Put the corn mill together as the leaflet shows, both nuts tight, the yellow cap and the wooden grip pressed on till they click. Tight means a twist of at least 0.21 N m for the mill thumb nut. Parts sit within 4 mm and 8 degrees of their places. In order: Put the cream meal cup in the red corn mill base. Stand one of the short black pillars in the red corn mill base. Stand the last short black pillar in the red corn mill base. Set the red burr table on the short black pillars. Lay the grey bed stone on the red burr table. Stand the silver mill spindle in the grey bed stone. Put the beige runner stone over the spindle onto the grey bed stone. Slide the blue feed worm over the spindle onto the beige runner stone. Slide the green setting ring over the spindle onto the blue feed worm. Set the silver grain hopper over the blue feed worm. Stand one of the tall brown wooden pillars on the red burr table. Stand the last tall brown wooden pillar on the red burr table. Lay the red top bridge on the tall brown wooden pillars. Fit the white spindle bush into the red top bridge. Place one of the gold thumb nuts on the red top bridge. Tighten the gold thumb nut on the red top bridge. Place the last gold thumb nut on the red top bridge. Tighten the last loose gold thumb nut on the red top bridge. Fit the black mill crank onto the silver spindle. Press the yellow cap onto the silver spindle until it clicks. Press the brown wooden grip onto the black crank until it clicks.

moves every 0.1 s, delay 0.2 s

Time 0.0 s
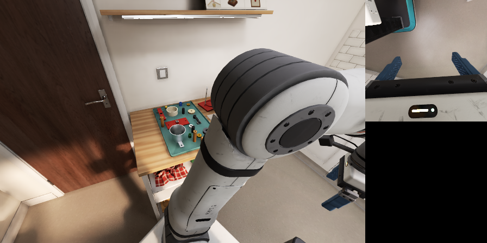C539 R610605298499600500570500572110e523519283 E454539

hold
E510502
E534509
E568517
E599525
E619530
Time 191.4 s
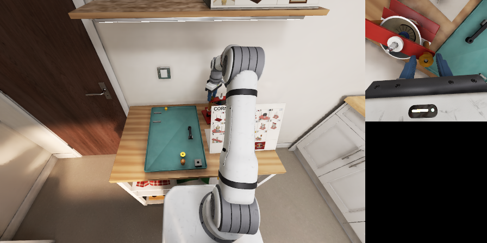C550 R548647425500600500438500421042e542547342 E498550

R500500500500447500500
R500500500500447500500
R500500499500447500500
R500499499500447500500
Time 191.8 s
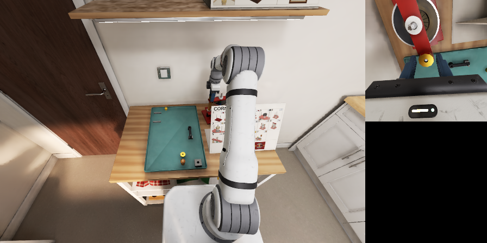C550 R548647425500600500511500401042e542547342 E498550

R500500500500448500500
R500500500500448500500
R500500500500447500500
R500499500500447500500
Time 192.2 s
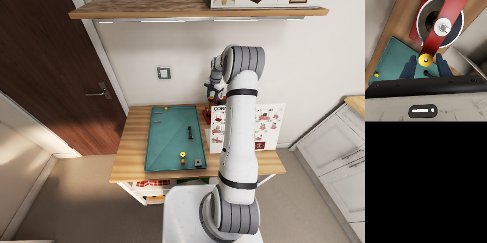C550 R548647425500600500577500436042e542547342 E498550

R500500500500447500500
R500500500500447500500
R500500499500447500500
R500499499500447500500
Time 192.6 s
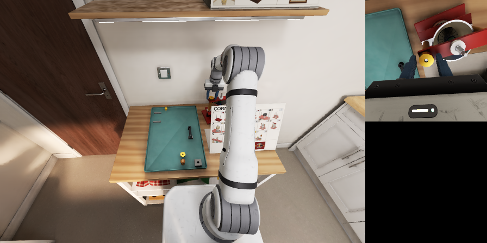C550 R548647425500600500600500508042e542547342 E498550

R500499500500447500500
R501500500500447500500
R500500500500447500500
R500500500501452500500
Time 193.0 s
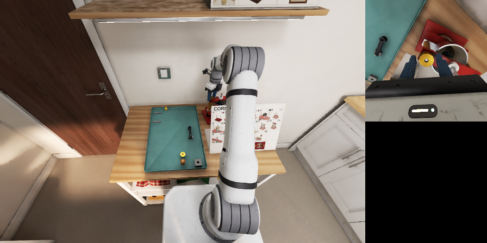C550 R548647425499600499565501576042e542547342 E498550

R500500500501459500500
R500500499500471500500
R500499500500486500500
hold
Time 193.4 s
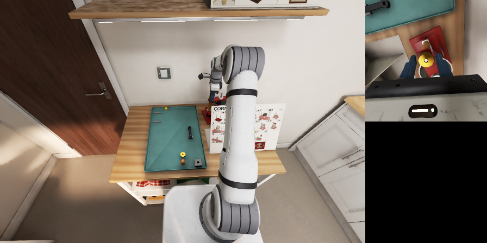C550 R548647425500600500501500600042e542547342 E498550

hold
R500500499500501500460
R500500499500500500460
R500500500500500500460
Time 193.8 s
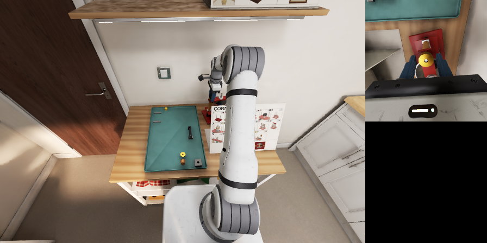C550 R548647425500600499489500599042e542547342 E498550

hold
hold
hold
R500500499500508500500
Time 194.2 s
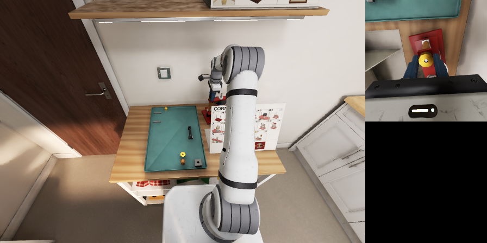C550 R548647425500600500489500599031e542547342 E498550

R500500499500521500500
R500500499500535500500
R500500499500547500500
R500500499500554500500
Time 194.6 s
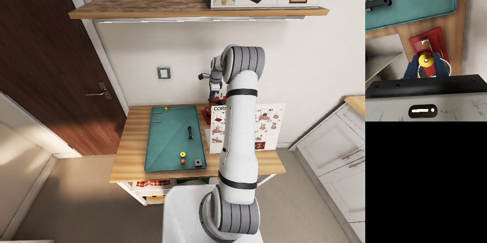C550 R548647425500600500509500600031e542547342 E498550

R500500499499557500500
R500500499499557500500
R500500499500557500500
R500500499500557500500
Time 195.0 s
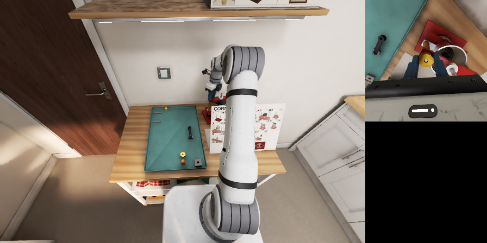C550 R548647425500600500577500564031e542547342 E498550

R500500499500557500500
R500500499500556500500
R500500499500556500500
R500500499500557500500
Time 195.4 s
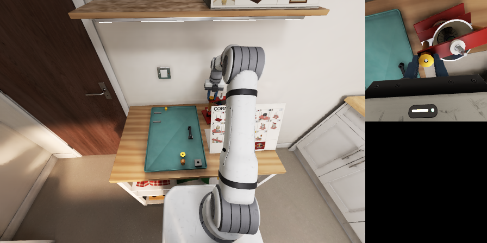C550 R548647425500600500599500486031e542547342 E498550

R500500499500557500500
R500500499500557500500
R500500499500557501500
R500500499500557501500
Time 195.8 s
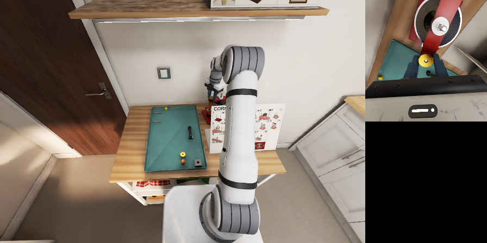C550 R548647425500600500557500418031e542547342 E498550

R500500499500557500500
R500500499500557500500
R500500500500557500500
R500500500500557500500
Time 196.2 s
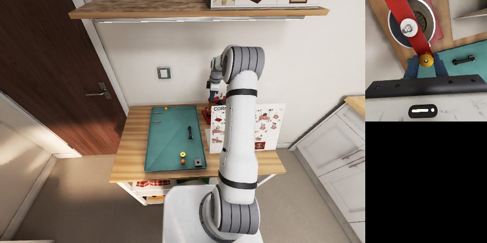C550 R548647425500600500477500403031e542547342 E498550

R500500500500556500500
R500500500500551500500
R500500500500543500500
R500500500500530500500
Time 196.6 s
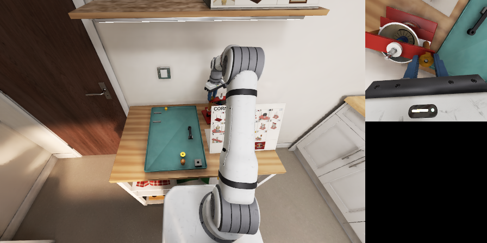C550 R548647425500600499413500450031e542547342 E498550

R500500500500514500500
hold
hold
R500500500500500500514
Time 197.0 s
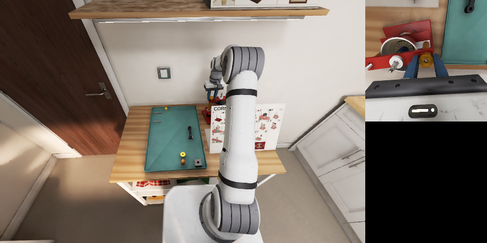C550 R548647425500600499401500483031e542547342 E498550

R500500500500500500511
hold
hold
R500499500500498500500
R500499500500486500500
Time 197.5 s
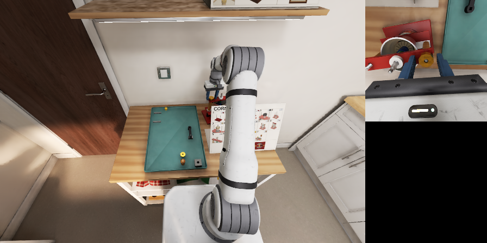C550 R548647425500600499401500483044e542547342 E498550

R500500500500472500500
R500500499500458500500
R500500499500448500500
R500499500500444500500
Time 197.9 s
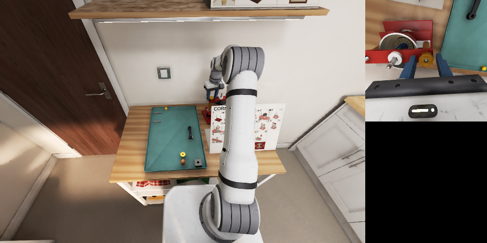C550 R548647425500600499407500464042e542547342 E498550

R500499500500444500500
R500500500500443500500
R500500500500443500500
R500500500500443500500
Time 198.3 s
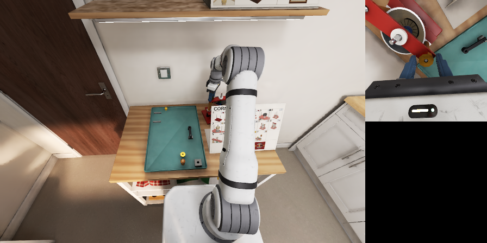C550 R548647425500600499460500408042e542547342 E498550

R500500500500444500500
R500500499500444500500
R500499499500443500500
R500499500499443500500
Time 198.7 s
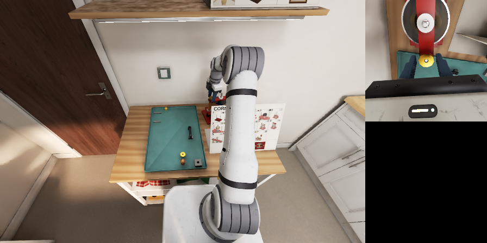C550 R548647425500600500540500409042e542547342 E498550

R500500500499443500500
R500500500500443500500
R500500500500444500500
R500499499500444500500
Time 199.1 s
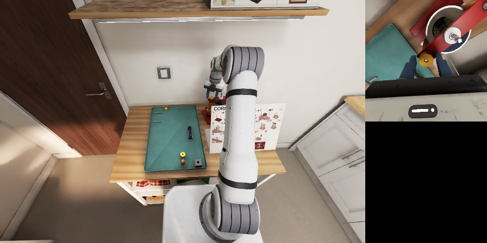C550 R548647425500600499595500468042e542547342 E498550

R500500500500443500500
R500500500500443500500
R500500500500443500500
R500499500500443500500
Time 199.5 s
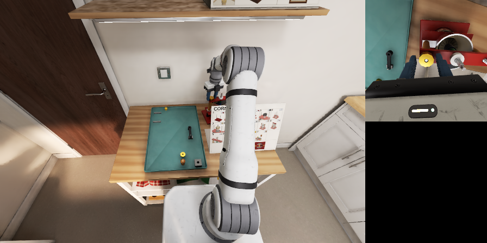C550 R548647425500600499587500548042e542547342 E498550

R500499500500445500500
R500500500500453500500
R500500500500463500500
R500500500500479500500
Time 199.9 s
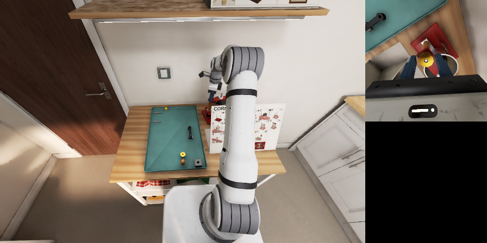C550 R548647425500600499524501597042e542547342 E498550

hold
R500500499500499500500
R500500499500500500460
R500499500500500500460
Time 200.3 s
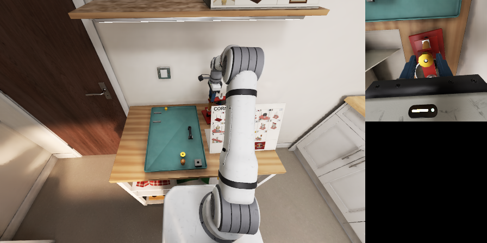C550 R548647425500600499489501599042e542547342 E498550

R500499500500500500460
R500500500500500500461
hold
hold
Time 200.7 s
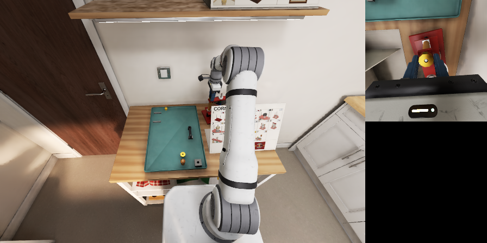C550 R548647425500600499489501599031e542547342 E498550

R500500500500503500500
R500500500500514500500
R500500500500528500500
R500500500500542500500
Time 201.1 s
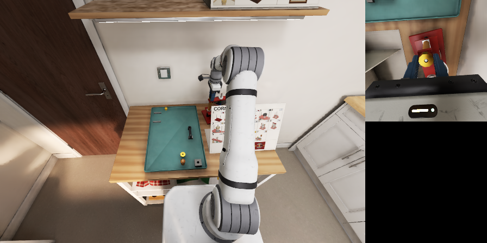C550 R548647425500600499493501600031e542547342 E498550

R500500500500552500500
R500500500500556500500
R500500499500556500500
R500500499500556500500
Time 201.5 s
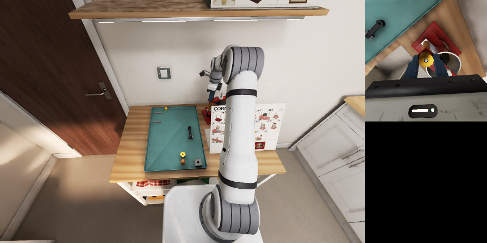C550 R548647425500600499554501584031e542547342 E498550

R500500499500557500500
R500500499500557500500
R500500499500557500500
R500500499500557500500
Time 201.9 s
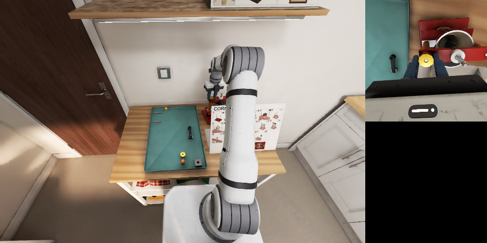C550 R548647425500600499598500517031e542547342 E498550

R500500499500557500500
R500500499500557500500
R500500499500557500500
R500500499500556500500
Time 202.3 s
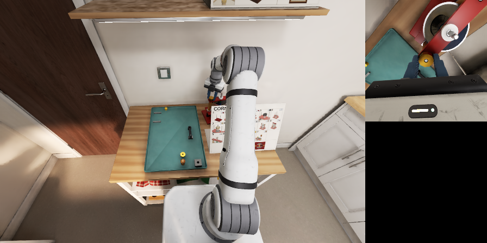C550 R548647425500600500579500439031e542547342 E498550

R500500499499556500500
R500500499499557500500
R500500500500557500500
R500500500500557500500
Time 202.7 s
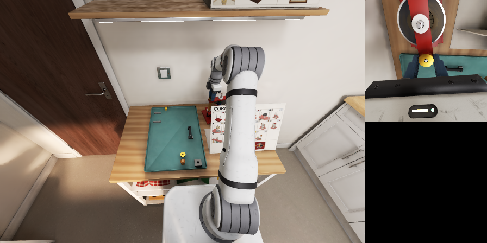C550 R548647425500600499509499400031e542547342 E498550

R500500500500557500500
R500500500500557500500
R500500500500555500500
R500500500500547500500
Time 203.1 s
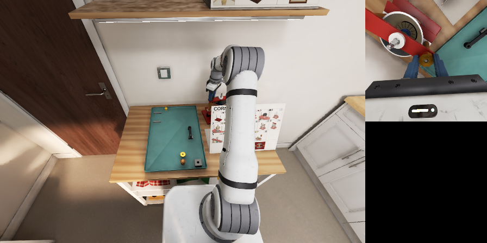C550 R548647425500600500432500426031e542547342 E498550

R500500500500537500500
R500500500500522500500
hold
hold
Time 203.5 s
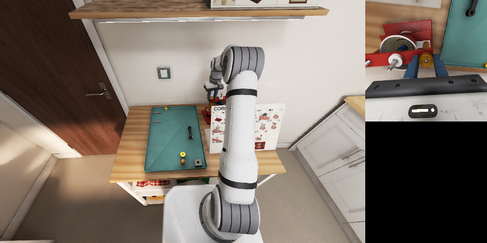C550 R548647425500600500402500480031e542547342 E498550

hold
hold
R500500500500500500514
R500500500500500500511
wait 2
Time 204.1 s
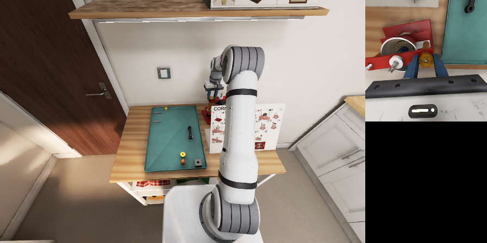C550 R548647425500600500401500483033e542547342 E498550

R500500500500497500500
R500500500500486500500
R500500499500472500500
R500499499500458500500
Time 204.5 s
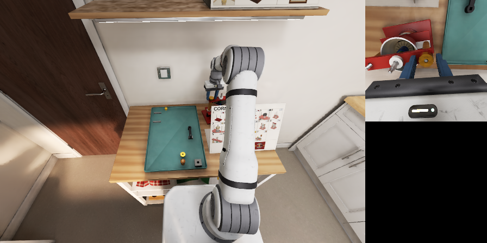C550 R548647425500600500402500482042e542547342 E498550

R500499500500449500500
R500500500500444500500
R500500500500443500500
R500500500500443500500
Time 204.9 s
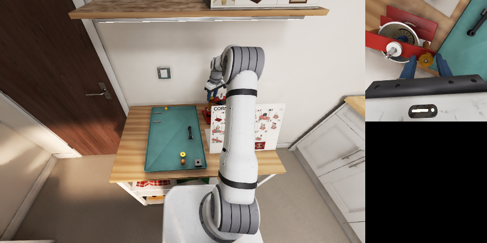C550 R548647425500600500426500432042e542547342 E498550

R500499500500444500500
R500500500500444500500
R500500499500443500500
R500500499500443500500
